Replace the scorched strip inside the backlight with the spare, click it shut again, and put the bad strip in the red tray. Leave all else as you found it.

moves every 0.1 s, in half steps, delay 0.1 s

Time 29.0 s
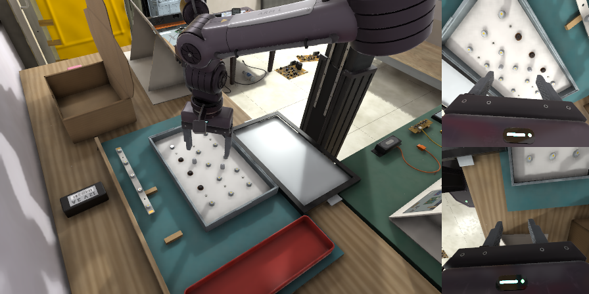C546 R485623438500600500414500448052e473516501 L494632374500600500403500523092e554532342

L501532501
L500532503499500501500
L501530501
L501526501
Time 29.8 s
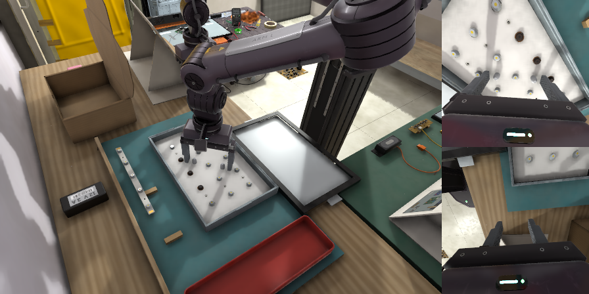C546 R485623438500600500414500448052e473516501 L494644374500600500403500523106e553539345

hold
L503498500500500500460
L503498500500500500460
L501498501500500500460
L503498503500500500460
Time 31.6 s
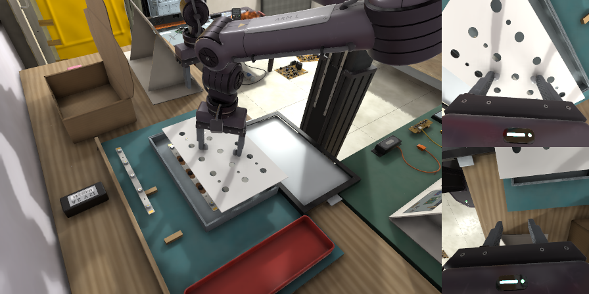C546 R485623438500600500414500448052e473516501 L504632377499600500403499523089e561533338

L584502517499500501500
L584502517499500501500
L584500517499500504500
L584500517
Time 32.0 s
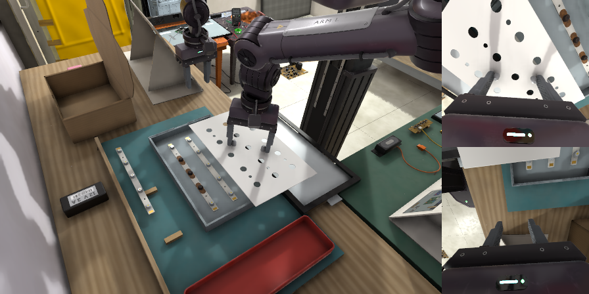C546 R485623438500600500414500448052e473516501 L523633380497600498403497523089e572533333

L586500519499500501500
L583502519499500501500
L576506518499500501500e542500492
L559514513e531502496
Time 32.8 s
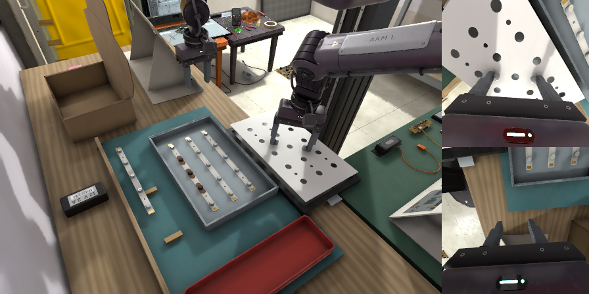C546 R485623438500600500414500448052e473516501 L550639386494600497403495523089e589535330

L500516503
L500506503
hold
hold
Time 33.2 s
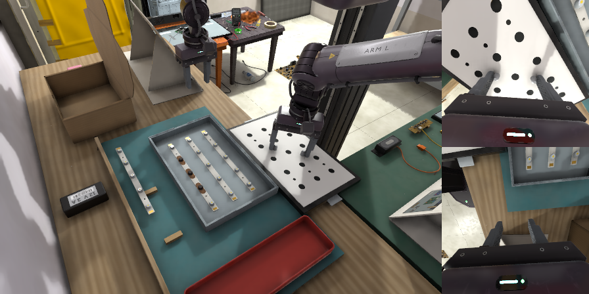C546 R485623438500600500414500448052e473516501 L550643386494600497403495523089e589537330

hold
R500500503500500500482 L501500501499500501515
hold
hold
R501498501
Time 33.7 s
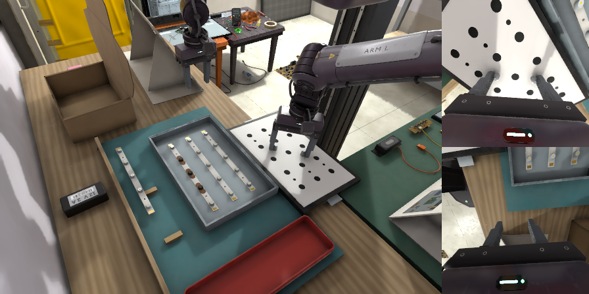C546 R485623438500600500414500448052e473516501 L550643386494600497403495523089e589537331

hold
hold
R501498499499500499500 L502496504
R501500482497500497500 L500486503
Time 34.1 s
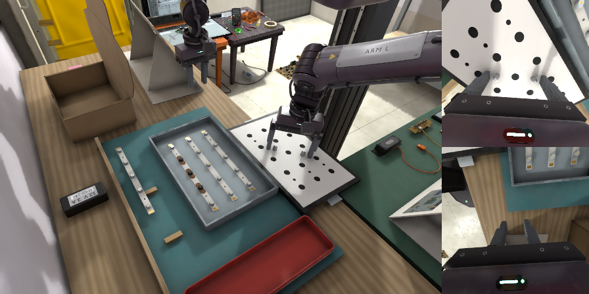C546 R485623438500600500414500448034e473516501 L550643386494600497403494523104e589537331

R500502462494500497500 L500474500
R498504434488500495500 L500456500500498500500
R495504411485500492500 L494442500
R494504403485500492500 L473444494501490499500
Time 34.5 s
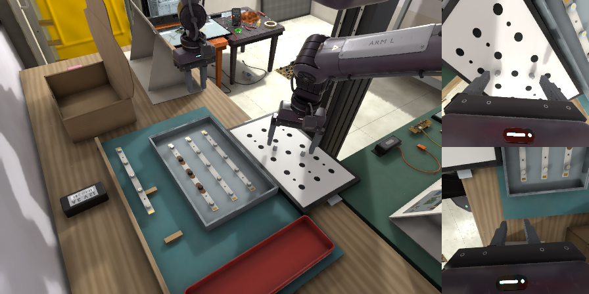C546 R485623429503600495414500448034e473519496 L550637386493600497403494523104e590535330

R496504401484498491500e512518443 L447456487501482499500
R494504403484500491500e514520440 L423468481501474499500
R493504407485500492500e519520444 L408478479503470497500
R495502428487500494500 L403486476503468497500
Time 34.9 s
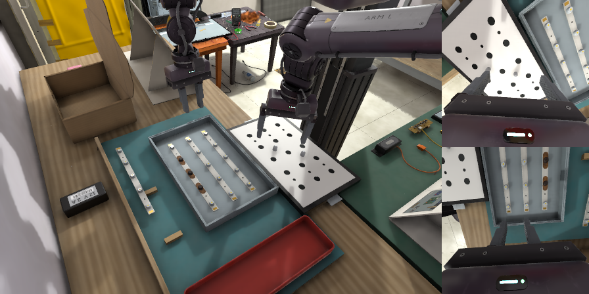C546 R484625406510598484415501448034e476523484 L539627383494600497401495510104e585531330

R499500450490500496500 L403490476501468499500e434496518
R499498477 L403494479501468499500e432494521
R501498496 L403494479501468499500e435498524
L403494476501468499500
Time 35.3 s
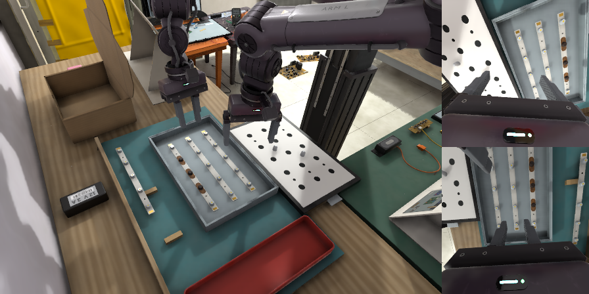C546 R483625394514597478415500448034e479526477 L517626377497600498401497485104e571530333

L403496476501468499500
L403496476501468499500
L408496476500468500500
L427496482500474500500
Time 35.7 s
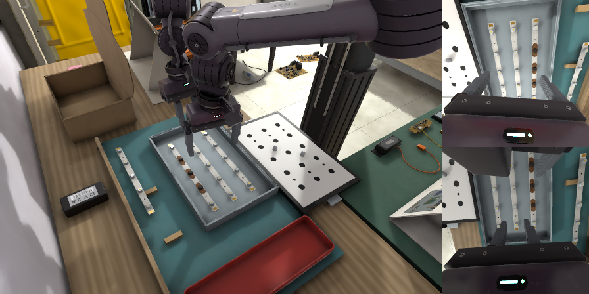C546 R483625393513597478415500448034e479526477 L495625371500600500408500461104e557531340

R502498504 L453496489500484500500
L477496495499492501500
hold
L501498501
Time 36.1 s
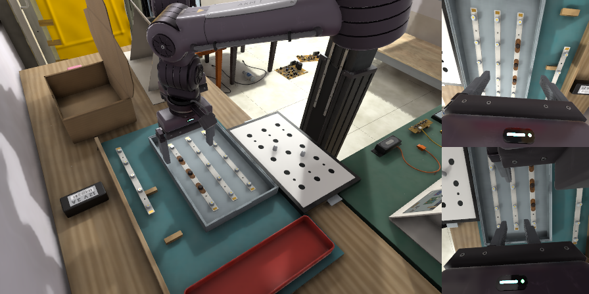C546 R483625394514597478415500448034e479526477 L483625367500600500415500448104e549532346

L501498501
L500500503500500500460
R500504503 L500504503500500500460
R500510503 L501510501500500500460
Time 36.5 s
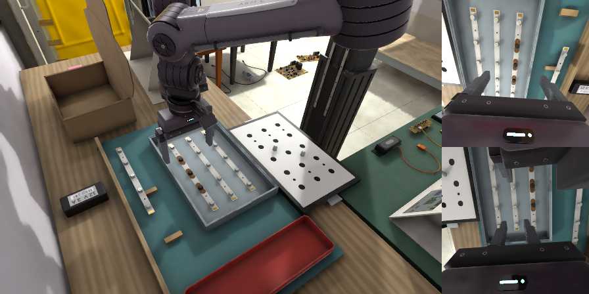C546 R483625394513597478415500448034e479526477 L483625367500600500415500448104e549532346

R503518503 L501516501500500500460
R503522503 L503522503500500500460
R500524503 L503524503500500500460
R499524501 L501524501500500500460
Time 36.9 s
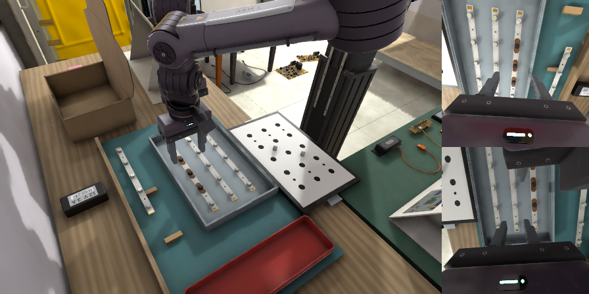C546 R483629394514597478415500448034e479528476 L483629367500600500415500448064e549534347

R501524501 L501524501
R503524503 L503526503
R502526504 L501524501
R500526503 L501524501
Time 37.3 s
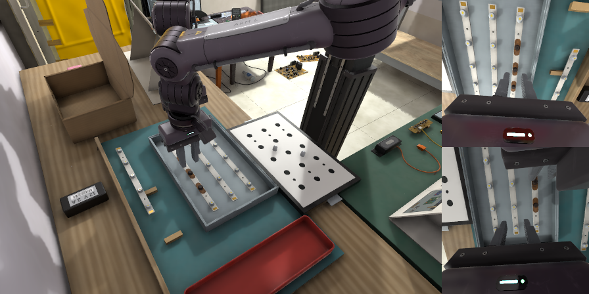C546 R483635393514597478415500448034e481531475 L483635367500600500415500448024e548536348

R499526501 L501526501
R503528503 L502528504
R503528503 L502528504
R500526503 L503528503
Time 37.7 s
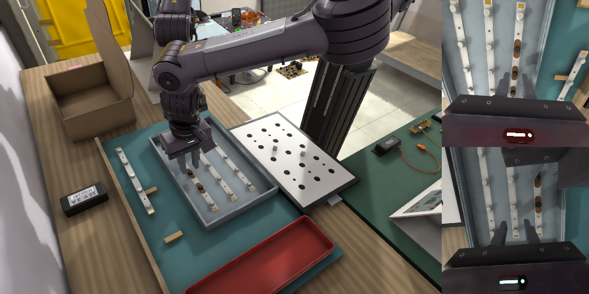C546 R483642394514597478415500448034e482536473 L482641367500600500415500448024e547540350

R500520503 L503520500
R500510503 L501510501
R503508503
L500500503
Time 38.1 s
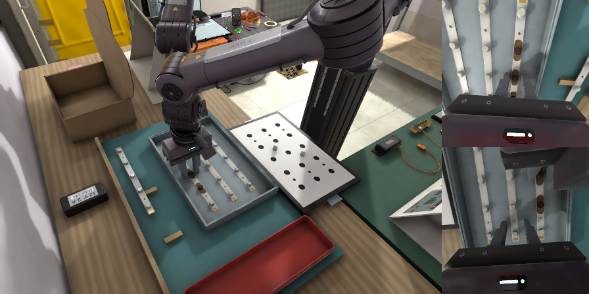C546 R482645393514597478415500448034e484538472 L483646367500600500415500448024e546542352

hold
hold
L501500501500500500476
hold
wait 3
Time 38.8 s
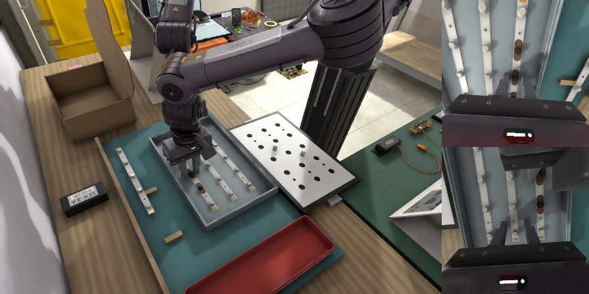C546 R482645393514597478415500448034e484538472 L483646367500600500415500448023e546542352

L501500501
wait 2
L500496500
L500492500
L500484500
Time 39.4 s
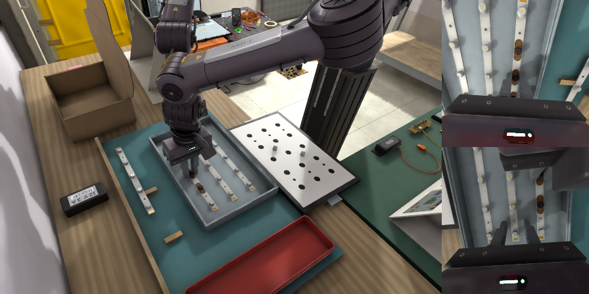C546 R482645393514597478415500448034e484538472 L483646367500600500415500448014e546542352

L501480501
L501484501e494488500
hold
hold
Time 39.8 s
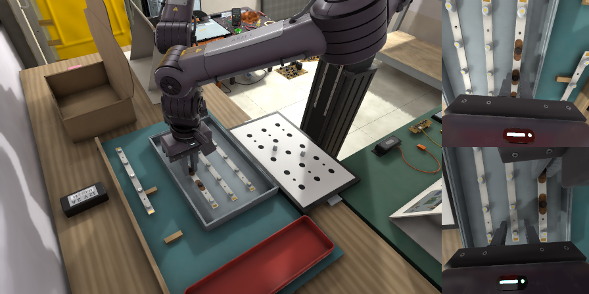C546 R482645393514597478415500448034e484538472 L482642367500600500415500448014e547540351

hold
R503494503 L501486501
R503476503 L503470500500498500500
R501448501e488466508 L511454488500486500500
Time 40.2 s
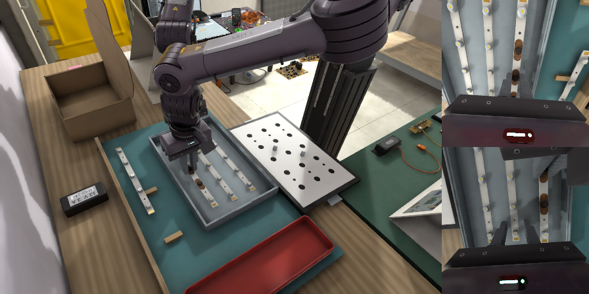C546 R482644393514597478415500448034e483538472 L482640367500600500415500448014e547539350

R502426507e482452514 L520450478500474500500
R504422522503500500500 L534462460500458500500
R505432542506500503500 L540476447500444500500
R506454568510500507500 L543490441500438500500
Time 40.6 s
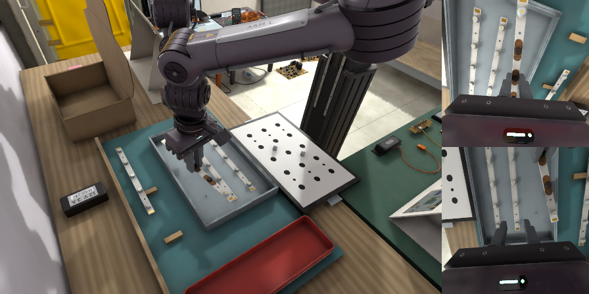C546 R483629397513597479415500448034e479528477 L488632360500600500431500428014e553535344

R507472590513500506500 L544498440500438500500
R509484603515500508500 L543498441500438500500
R509492606516500509500e488474546 L543498441500438500500
R507494604516500509500 L543498441500438500500e537500483
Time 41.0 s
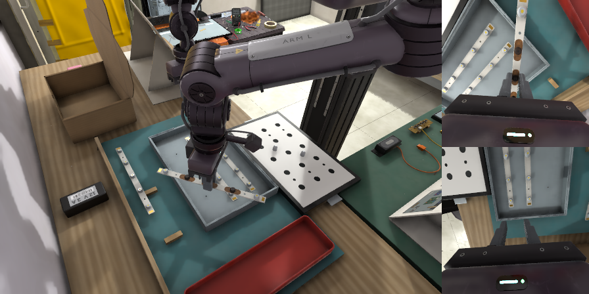C546 R484623416507599489415500448034e475522489 L497631346500600500473500404014e564536337

R506496600515500508500 L544498440500438500500e535496486
R505498580512500505500 L541498440500438500500e532498489
R505500556510500504500 L541502443500438500500e531502490
R503498530 L537512447500446500500e522502493
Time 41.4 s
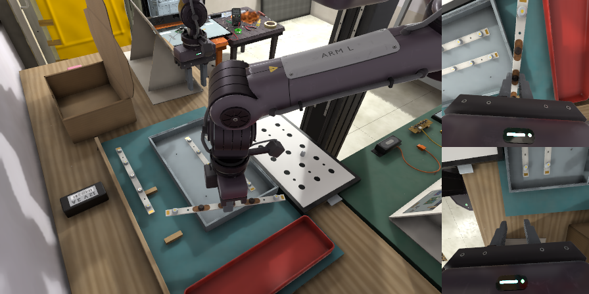C546 R485623435501600498415500448034e473517499 L506631332500600500521500402014e575536333

R502498510 L534528457499454499500e514510499
L523546472497468500500
L512558487499482501500
L504550496
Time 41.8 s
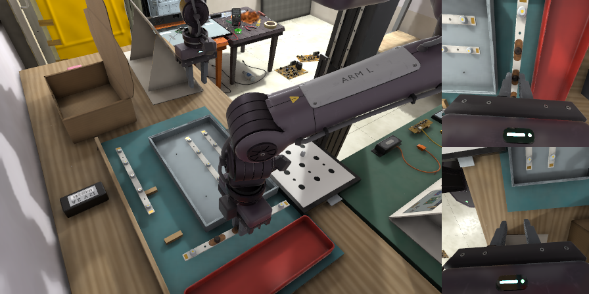C546 R485623438500600500415500448034e473516501 L512639324500600500550500414014e579538332

L501532501500498500500
L503518503
L503508503
L501502501
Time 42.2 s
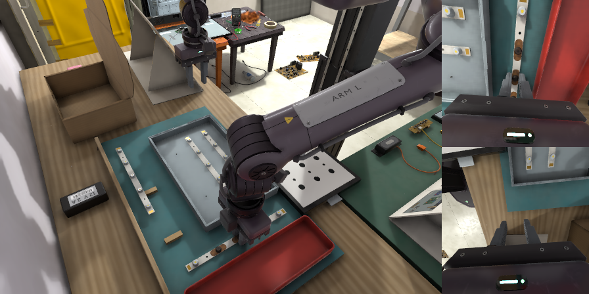C546 R485623438500600500415500448034e473516501 L513646323500600500552500415014e577542334

hold
hold
L500500503500500500510
hold
hold
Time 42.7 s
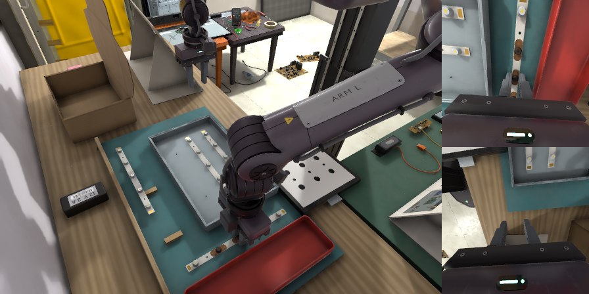C546 R485623438500600500415500448034e473516501 L513646323500600500552500415014e577542334

hold
L503498503
L503490503
L503476503
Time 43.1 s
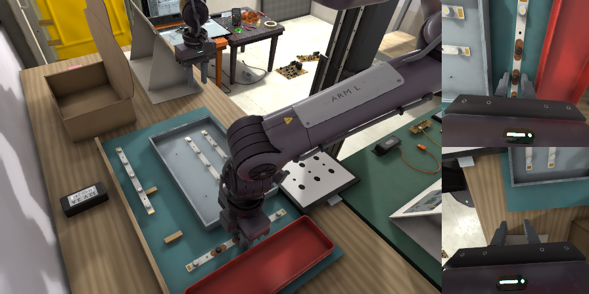C546 R485623438500600500415500448034e473516501 L512646323500600500552500415024e577542334

L501454501
L497438506
L481436515497500503500
L460442529496500504500
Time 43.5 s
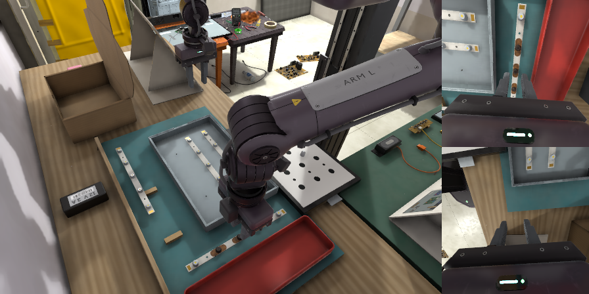C546 R485623438500600500415500448034e473516501 L512636323500600500552500415024e580538332

L439452539495500506500
L423462549492502509500
L417470555492502509500e441496520
L417474555492500509500e433498526
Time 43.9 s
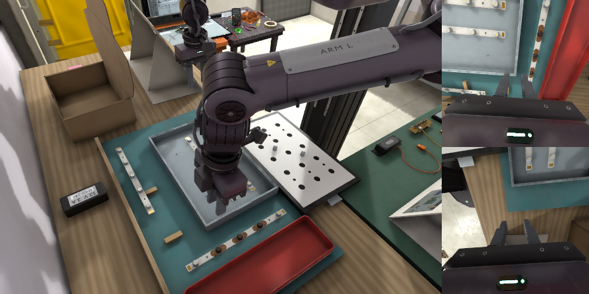C546 R485623438500600500415500448034e473516501 L497627332494600495551499414024e574537333

L416484553491500510500e433502531
L415492555492500512500
L416494556492500512500
L413494556492500512500
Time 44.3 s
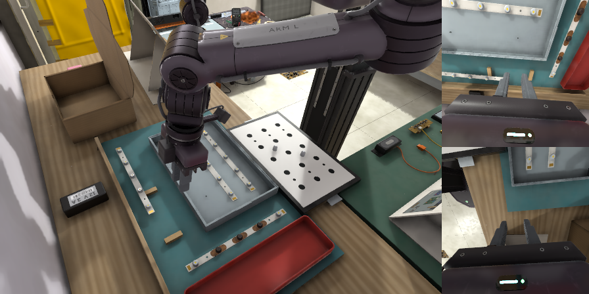C546 R485623438500600500415500448034e473516501 L478624344486598489552498414024e560537340

L415494555491500510500
L416496556491502510500
L416496556492502512500
L420494552492500512500
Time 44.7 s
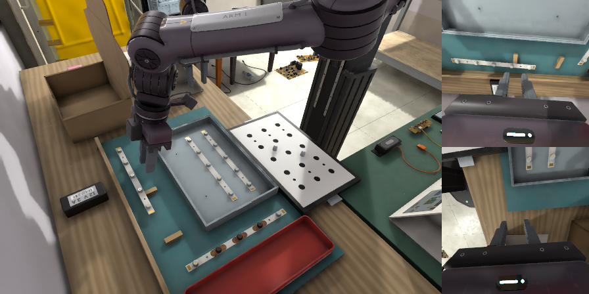C546 R485623438500600500415500448034e473516501 L458623356479596483551496414024e545538351

L438494541492500509500
L459494530495500506500
L479496514
hold
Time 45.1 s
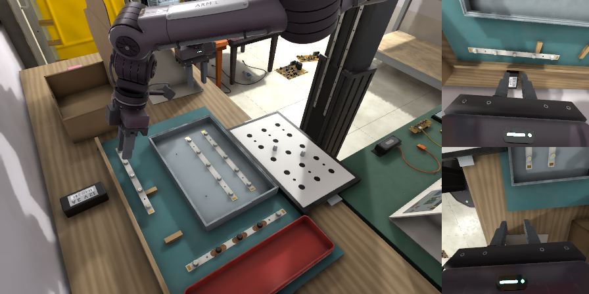C546 R485623438500600500415500448034e473516501 L445622364474594478552495415024e535538364

hold
hold
hold
L504498501
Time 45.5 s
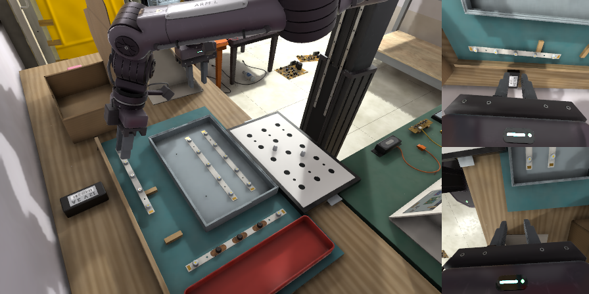C546 R485623438500600500415500448034e473516501 L444623364473594478552495415024e534538365

L504506501
L504520501
L504538498
L504554498
